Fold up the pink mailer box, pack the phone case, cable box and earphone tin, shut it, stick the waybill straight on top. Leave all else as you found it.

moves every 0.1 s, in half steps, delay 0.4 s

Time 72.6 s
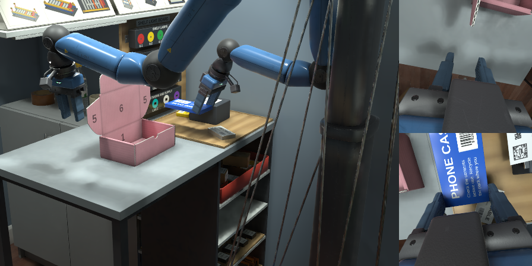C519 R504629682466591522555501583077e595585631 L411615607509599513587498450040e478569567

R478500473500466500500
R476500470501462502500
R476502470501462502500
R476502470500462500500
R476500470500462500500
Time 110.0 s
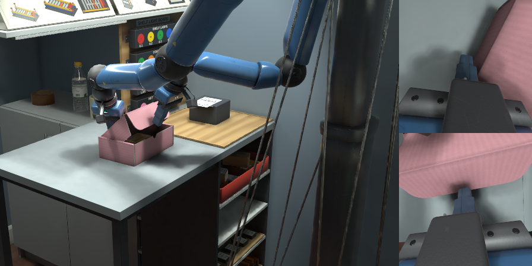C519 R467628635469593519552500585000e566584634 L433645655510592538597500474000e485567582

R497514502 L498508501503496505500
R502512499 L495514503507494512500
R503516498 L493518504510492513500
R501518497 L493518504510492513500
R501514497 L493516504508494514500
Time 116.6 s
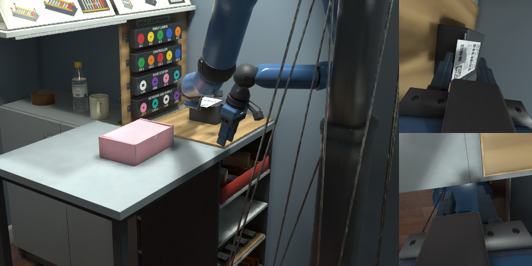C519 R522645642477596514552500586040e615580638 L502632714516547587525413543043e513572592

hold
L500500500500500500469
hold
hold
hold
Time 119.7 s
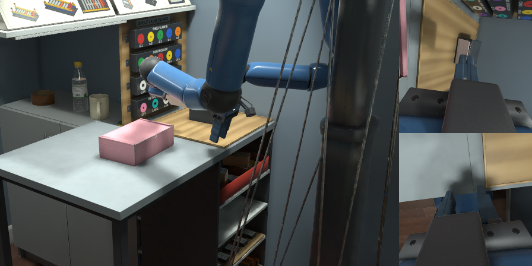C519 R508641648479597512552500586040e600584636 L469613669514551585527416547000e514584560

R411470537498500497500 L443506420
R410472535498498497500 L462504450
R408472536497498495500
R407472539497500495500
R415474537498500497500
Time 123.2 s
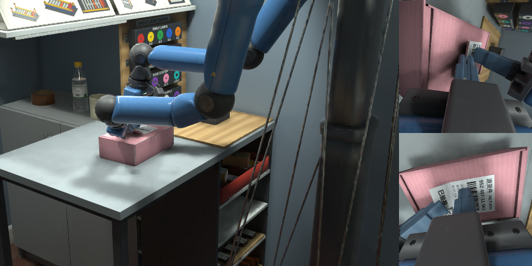C519 R450634648488599507549500587000e537572639 L447633637512554584528417549000e510584554

hold
hold
R501516502
R501528502500502500500 L500500500500500500513
R503522501
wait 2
L500500500
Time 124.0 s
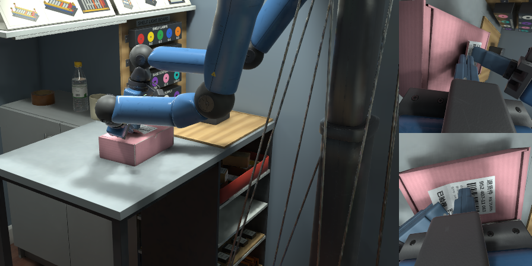C519 R450637648488599507550500587000e537572639 L447633637512554584529418549000e510584554

hold
L499498498
L493490492
L488482484501500497500
L479472471
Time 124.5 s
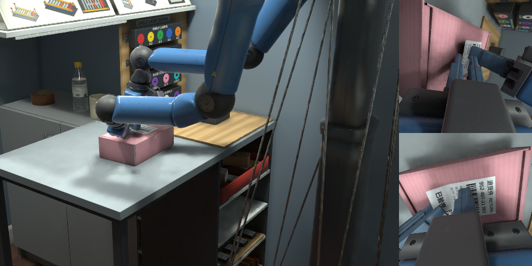C519 R450637648488599507550500587000e537572639 L448633637512554584529418549013e511584554

L474466462
L482476473
hold
hold
hold
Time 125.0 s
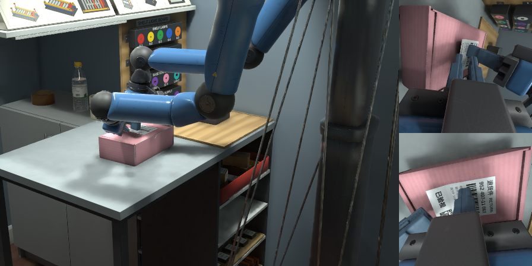C519 R450637648488599507550500587000e537572639 L443627630512553584528417549013e510584553

hold
hold
L496500500
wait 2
L498502501
hold
R501508502 L498496497500500500527
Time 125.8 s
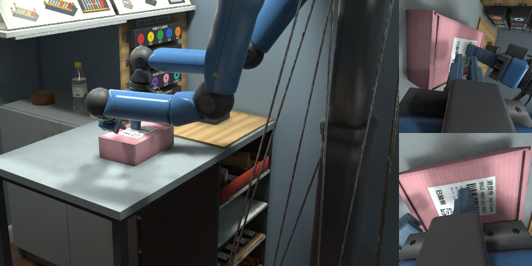C519 R450637648488599507550500587000e537572639 L443626630512553584528417548013e510584552

R501494502 L496470477
R503482505 L495444455
R516484528 L494442437
R529502548 L497456430
R523518535 L499476454
R508522514
R501516502 L500500500
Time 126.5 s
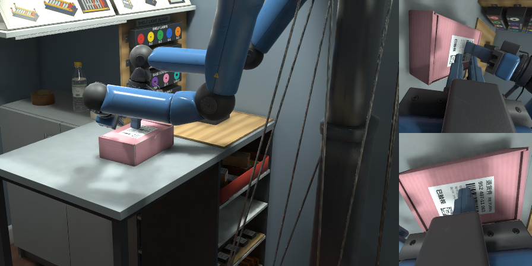C519 R451635649488599507550500587000e539573640 L442618623512553584528417549026e512584550

R498508501
R500494500
R497480495
R479482468 L498500501
R465494439
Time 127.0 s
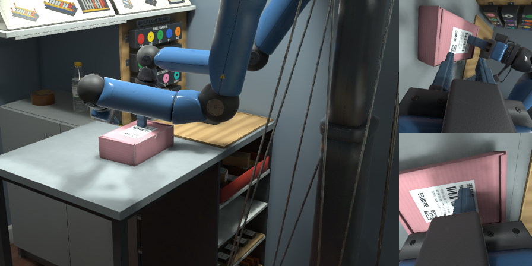C519 R455637655487599507550500587000e541574642 L442614615512553584528417549040e513584549

R459502424
R459506429
R475514457
R493522488
R501516502
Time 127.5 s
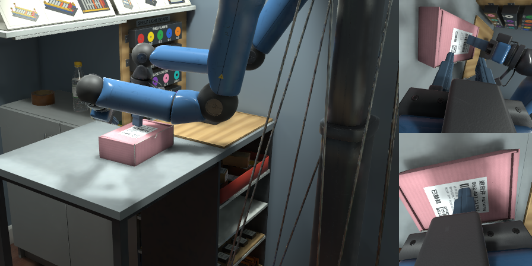C519 R449635647488599507550500587000e535571638 L441614615512553584528417549040e512585549

R502508503
R502494503
R503480501
R500478500
hold
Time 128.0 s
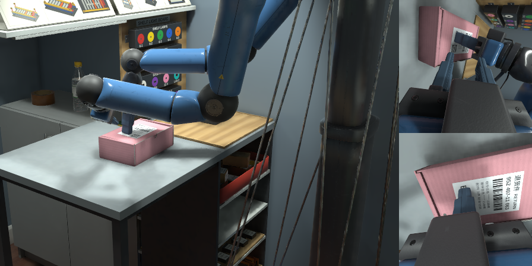C519 R445637638487599507550500587000e531568636 L442614615512553584528417549040e512584549

hold
hold
hold
hold
hold
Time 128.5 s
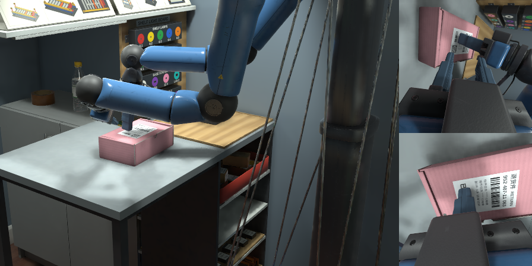C519 R445634639488599507550500587000e532569636 L441614615512553584528417549040e512585549

L502500499
hold
hold
hold
hold
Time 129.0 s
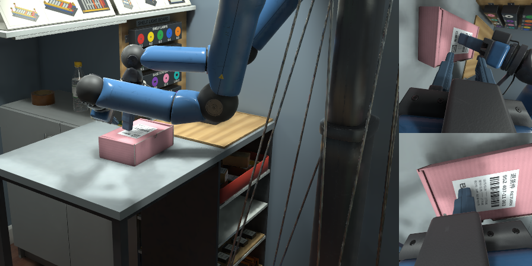C519 R445634639488599507550500587000e532569636 L441614615512553584528417549040e512585549

R516458512500500500540
R535420526
R555416540
R565432546
R545462530
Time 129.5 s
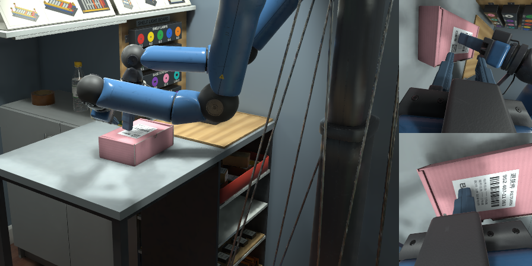C519 R446633639488599507550500587000e533570636 L441614615512553584528417549040e513585549

R515488510
R500500500501500497500
hold
hold
hold
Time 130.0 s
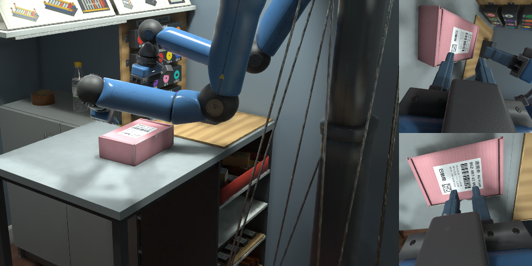C519 R457616648487599507550501587039e542575639 L442614615512553584528417549040e513585549

R503498501
hold
hold
hold
hold
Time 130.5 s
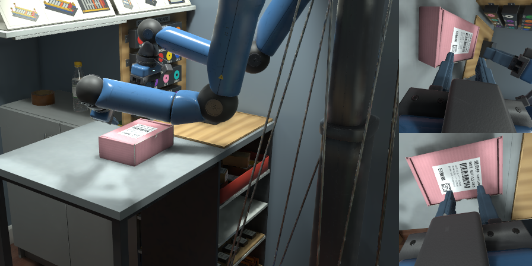C519 R457616647488599507550500587040e542575639 L441614614512553584528417549040e513585549

hold
hold
hold
hold
hold
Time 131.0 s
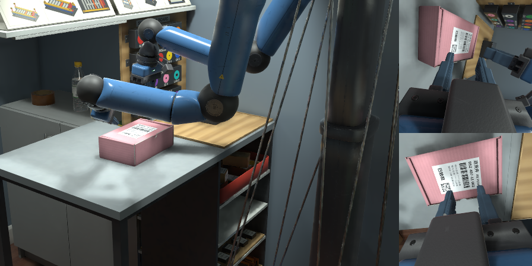C519 R457616647488599507550500587040e542575639 L441614615512553584528417549040e513585549

hold
hold
hold
hold
hold
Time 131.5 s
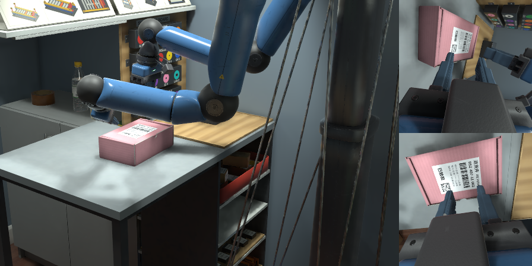C519 R457616647488599507550500587040e542575639 L441614615512553584528417549040e513585549

hold
hold
hold
hold
hold
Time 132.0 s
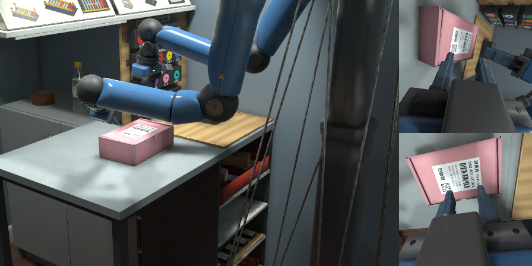C519 R457616647488599507550500587040e542575639 L441614615512553584528417549040e513585549

done
